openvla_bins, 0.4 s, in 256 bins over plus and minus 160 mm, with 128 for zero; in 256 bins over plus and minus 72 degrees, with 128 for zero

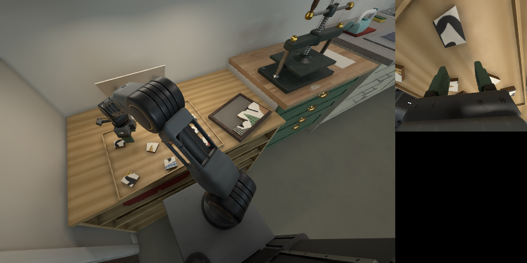R -325 17 728, 0 58 81, -15 -80 58, 53. Base. Head -27 54. Camera 666, 0 -59 -81

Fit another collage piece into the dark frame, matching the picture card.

83 144 130 128 122 120 143 128 128 128 128 128
